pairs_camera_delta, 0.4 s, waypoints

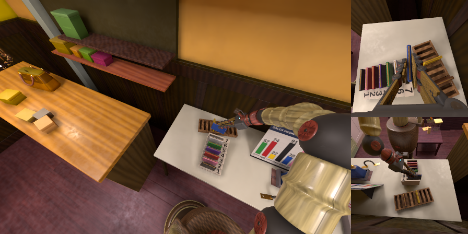R 314 60 863, -51 24 82, 49 -71 51, 12. Camera 971, 0 -59 -81

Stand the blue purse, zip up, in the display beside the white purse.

position x=+4 y=+34 z=+11 rotation rx=-0.6 ry=-3.0 rz=-5.7 grip=-3
